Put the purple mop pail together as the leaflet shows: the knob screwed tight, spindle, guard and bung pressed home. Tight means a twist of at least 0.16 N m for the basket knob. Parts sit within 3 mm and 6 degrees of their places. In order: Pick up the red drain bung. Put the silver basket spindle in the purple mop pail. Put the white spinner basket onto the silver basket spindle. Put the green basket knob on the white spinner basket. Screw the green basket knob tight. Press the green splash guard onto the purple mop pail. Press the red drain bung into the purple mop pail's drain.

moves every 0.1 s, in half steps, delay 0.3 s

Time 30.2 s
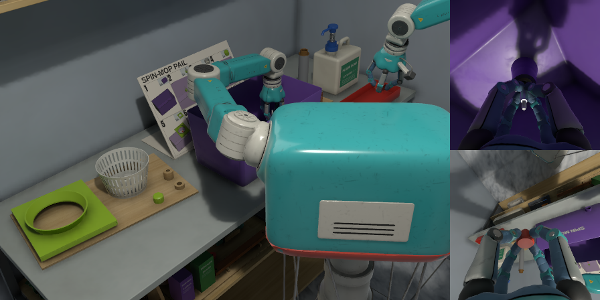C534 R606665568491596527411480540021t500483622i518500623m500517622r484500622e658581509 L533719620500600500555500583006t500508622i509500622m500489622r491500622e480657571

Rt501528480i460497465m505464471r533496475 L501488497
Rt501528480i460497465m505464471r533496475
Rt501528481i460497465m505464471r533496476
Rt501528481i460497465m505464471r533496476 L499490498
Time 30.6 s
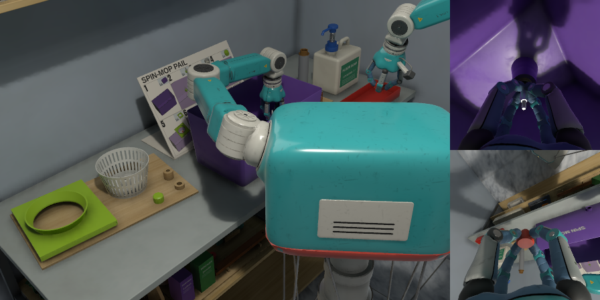C534 R606665568491596526411480540021t500483622i518500623m500517622r484500622e658581509 L533718620500600500555500583006t500508622i510500622m500489622r491500622e480657571

Rt501528480i460497465m505464471r533496475
Rt501528480i460497465m505464471r533496475
Rt501528480i460497465m505464471r533496475 Lt500483488i474500481m500527480r526500481
Rt501528480i460497465m505464471r533496475 Lt500492496i487500493m500513493r513500493
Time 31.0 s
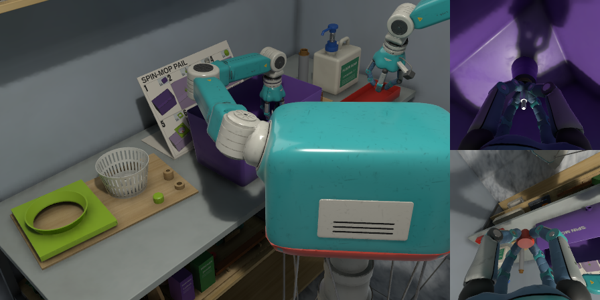C534 R606665569491596526411480540021t500483622i518500623m500517622r484500622e658581509 L533718620500600499555501583006t500508622i510500622m500489622r491500622e479657571

Rt501528481i460497465m505464471r533496476 L501494497t500501500i501500500m500499500r499500500
Rt501528481i460497465m505464471r533496476 L501496497t500502500i502500500m500498500r499500500
Rt501528480i460497465m505464471r533496475 Lt500502499i502500499m500498499r498500499
Rt501528480i460497465m505464471r533496475 Lt500503499i503500499m500497499r497500499
Rt501528480i460497465m505464471r533496475 L499498498t500509500i509500500m500491500r491500500
Rt501528481i460497465m505464471r533496476 Lt500509501m500492501r491500501
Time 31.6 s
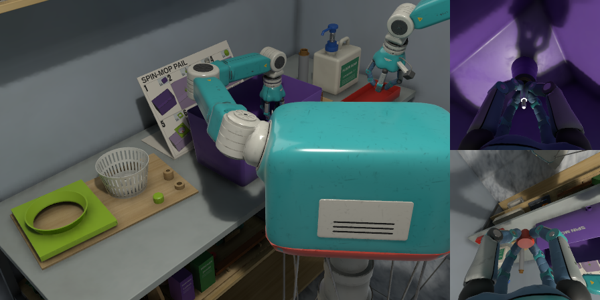C534 R606665569491596526411480540021t500483622i518500623m500517622r484500622e658581509 L533718620500600500555500583010t500510623i512500623m500487623r489500623e479657571

Rt501528481i460497465m505464471r533496476 Lt500507501m500495501
Rt501528480i460497465m505464471r533496475 Lt500504501
Rt501528480i460497465m505464471r533496475 Lr498500500
Rt501528480i460497465m505464471r533496475 L499484498
